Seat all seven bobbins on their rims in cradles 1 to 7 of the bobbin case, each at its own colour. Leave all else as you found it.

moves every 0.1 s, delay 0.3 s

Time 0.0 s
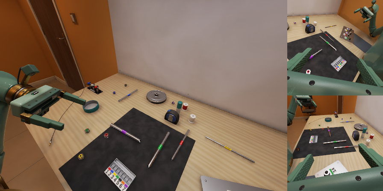C536 R568566265433535565563480575110e603600181 L446564314591540492497487401110e389597271

hold
B499502499
B496508496
B491516493
B487523490
B483530486
B481535483
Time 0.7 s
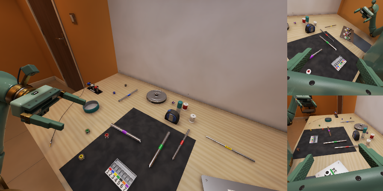C536 R568566265432534565563480575110e604600181 L446564314591540492497487401110e389597271

B479539482
L499500500 B477541481
B477542481
B478541482
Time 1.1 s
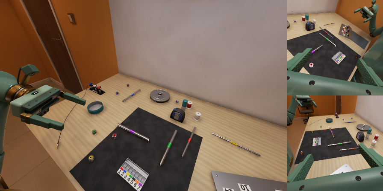C536 R568566265433535565563480575110e606600182 L446564314591540492497487401110e391597270

B479538483
B482533484
B485528487
B488521491
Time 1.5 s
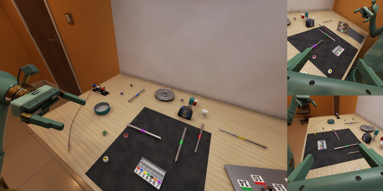C536 R568566265433535565563480575110e603600181 L446564314591540492497487401110e389597271

B492513494
B497506497
R502500499 B496505497
B492510495
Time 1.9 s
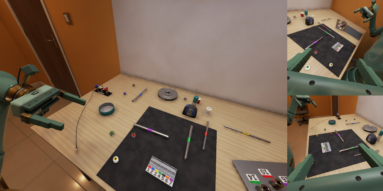C536 R568566265433535565563480575110e604600181 L446564314591540492497487401110e390597271

B486518491
B481524488
B477529485
B474534483
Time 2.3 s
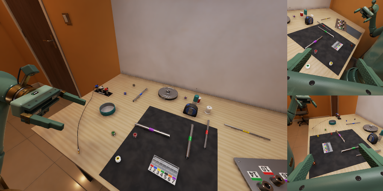C536 R568566265432534565563480575110e604600181 L446564314591540492497487401110e389597271

B471537482
R498499500 B470538481
B471537481
B473535482
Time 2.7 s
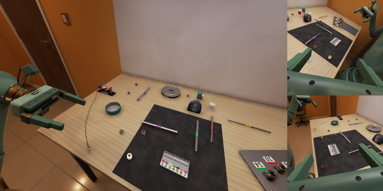C536 R568566265432534565563480575110e605600182 L446564314591540492497487401110e390597271

B475532484
B479528487
B483521490
B489514493
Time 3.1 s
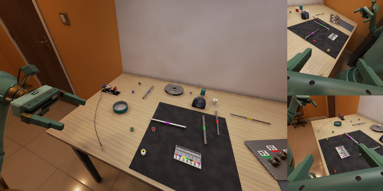C536 R568566265433535565563480575110e605600182 L446564314591540492497487401110e391597271

B495507496
hold
hold
hold
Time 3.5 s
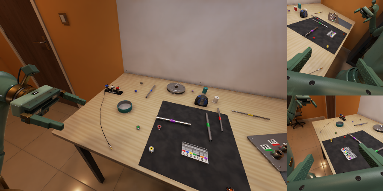C536 R568566265433535565563480575110e604600181 L446564314591540492497487401110e389597271

hold
hold
hold
L506503502501499501500
L513507505501498501500
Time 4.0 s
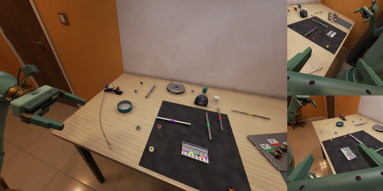C536 R568566265433535565563480575110e603600181 L446564314591540492497487401110e389597271

L523513509502497502500
L532518512503496503500
L538521515504494504500
L542523516504494504497e518513508
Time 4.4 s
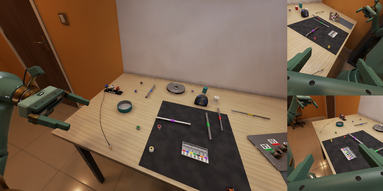C536 R568566265433535565563480575110e603600181 L450566316591541494499488401110e390598271

L543524517504494504500
L543524517504493504492
L542524516504493504500
L542524516503493504488
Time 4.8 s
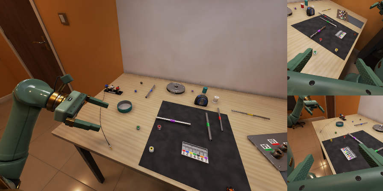C536 R568566265433535565563480575110e603600181 L467576322589546503507494400107e396602274

L542524517502493504500e524510513
L542524517501493504484e527511514
L542524516500493504500e528509514
L542524516500493504485e530508513
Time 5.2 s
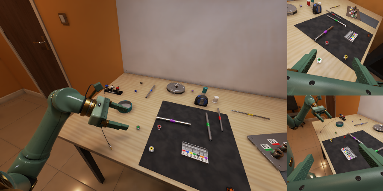C536 R568566265433535565563480575110e603600181 L485587329585552513516498401087e403606279

L541523516500494503500e531508512
L538523515500494503490e526505512
L532524512499494503500e515500512
L525524509500495503500e511499507
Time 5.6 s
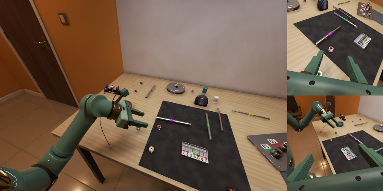C536 R568566265433535565563480575110e603600181 L501596336580556520525499403056e415610285

L514520506
L505516502
L500510500
L499505500
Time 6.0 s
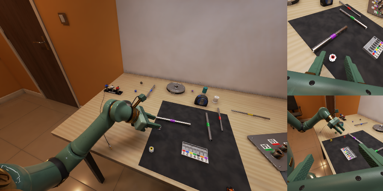C536 R568566265433535565563480575110e603600181 L515606341576560525532500405046e423610290

hold
hold
hold
hold
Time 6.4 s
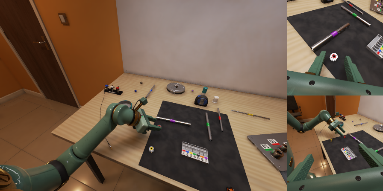C536 R568566265433535565563480575110e603600181 L516611342576560526532500405046e424612288

hold
L499499499
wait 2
L500499500
hold
L501500500500500500491
L504503501
L507507502499500500494
L507509503
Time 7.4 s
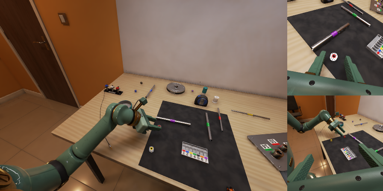C536 R568566265433535565563480575110e603600181 L516611342576560526532500405046e424612288

L505510503
L503509501
L501508500
L500505499
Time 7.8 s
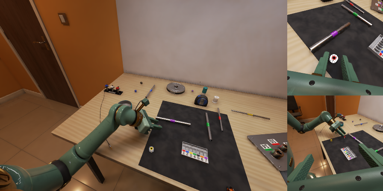C536 R568566265433535565563480575110e603600181 L518614343576560526532500405030e426612288

L499502499501500500497
hold
L500500500500500500489
L500500500
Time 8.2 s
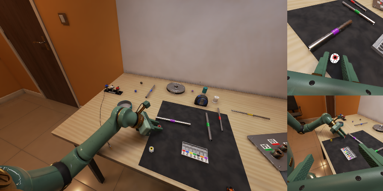C536 R568566265433535565563480575110e603600181 L519617343576560526532499405030e427613287

L500499500
L500496500
L500491500500500500496
L499485500
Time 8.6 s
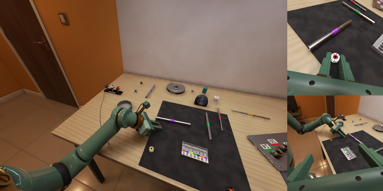C536 R568566265433535565563480575110e603600181 L519617343576560526532500405019e427613286

L499481499
L500483499e496492513
L500488500e494492513
L500494500e496495507
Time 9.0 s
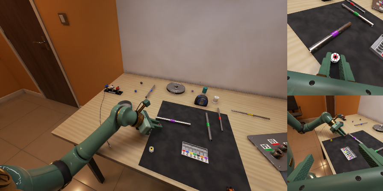C536 R568566265433535565563480575110e603600181 L519614343576560526532500405020e426612288

hold
hold
hold
L499492500
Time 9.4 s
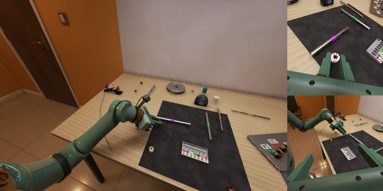C536 R568566265433535565563480575110e603600181 L519608343576560526533500405020e425609293

L499483500
L500470500e498485521
L500459500e497477530
L499452500
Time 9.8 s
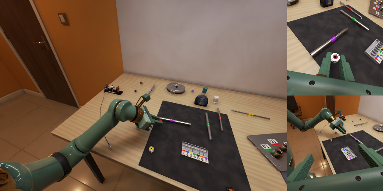C536 R568566265433535565563480575110e603600181 L519606343576560526533500405020e424609293

L500448499e502468535
L502447498499501503500e504460538
L504450496499503506500e511456538
L507462491498506510500
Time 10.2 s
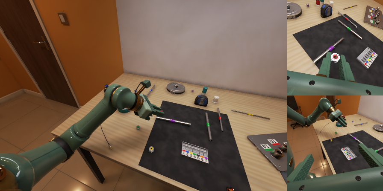C536 R568566265433535565563480575110e603600181 L519588343576560526533500406020e424600304

L509475487498508514500
L510486487498509516500
L510493486497508517500
L510498486497508517500
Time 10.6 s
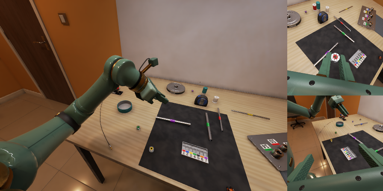C536 R568566265433535565563480575110e603600181 L521571341571566522529501404020e429583320

L510501486498509517500
L510501486498509516500
L510501487498508516500
L509501487499508517500e525465505
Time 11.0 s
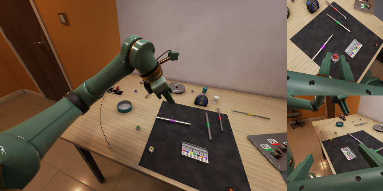C536 R568566265433535565563480575110e603600181 L526568335553585510514503401020e438567328

L509501487500508517500
L509500488501508516500
L510500488501508516500
L510499487501508517500
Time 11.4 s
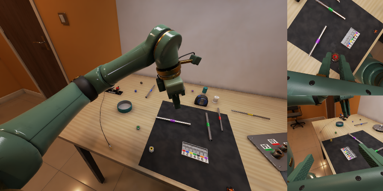C536 R568566265433535565563480575110e603600181 L530569329530595503501503400020e449553331

L509499488502508517500e530466490
L509499489503508516500e531466487
L509499489503508516500e530473485
L509501489503508516500
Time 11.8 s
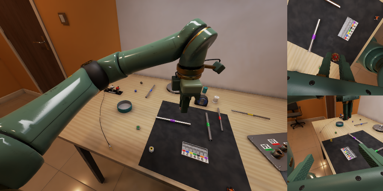C536 R568566265433535565563480575110e603600181 L535569324506600501488502401020e462540330

L510503489503508516500
L509507489504508515500
L508513490504508514500e531487477
L507519493503507512500e526497481
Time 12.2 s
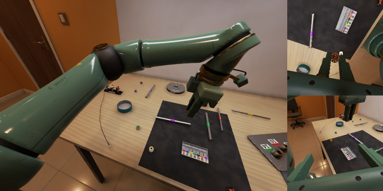C536 R568566265433535565563480575110e603600181 L539569319482598506476502403020e476527323

L505522495502504508500e519506488
L503524497501502504500e511513496
L501523498500501502500e505515500
L500522499e501517503
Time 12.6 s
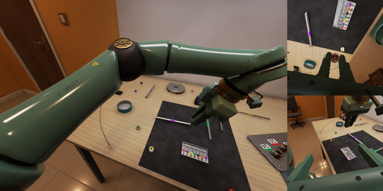C536 R568566265433535565563480575110e603600181 L542576316464592514466500406020e489523314

L500521499
L499522499
L500522500
L500521500
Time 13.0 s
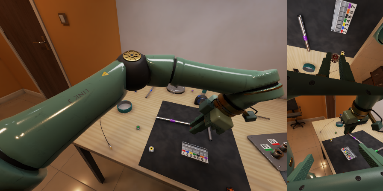C536 R568566265433535565563480575110e603600181 L543586315461591514464500407020e493529313

L500521500
L499522499
L499522499
L500521500
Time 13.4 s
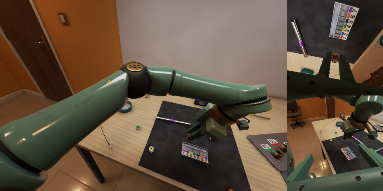C536 R568566265433535565563480575110e603600181 L543595315461591514464499407020e493536314

L500520500
L500518499
L500514499
L500508500
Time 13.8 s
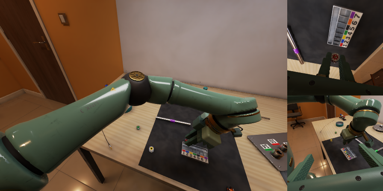C536 R568566265433535565563480575110e603600181 L543604315461591514465499406020e494542314

L499504500
hold
hold
hold
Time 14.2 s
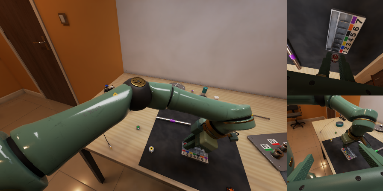C536 R568566265433535565563480575110e603600181 L543611315461591514465500406020e494546314

L500500500
L501502500
L501504500
L500505500
L500504500
L499503500
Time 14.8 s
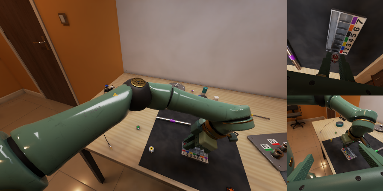C536 R568566265433535565563480575110e603600181 L543611315461591514465500406020e494547314

L499503500
L498502500
L498501500
L498501500
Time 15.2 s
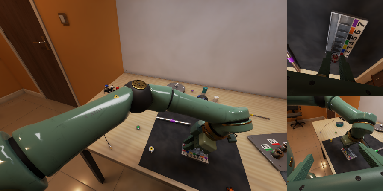C536 R568566265433535565563480575110e603600181 L543613315461591514465500406020e494548314

L499502500
L500503500
hold
hold
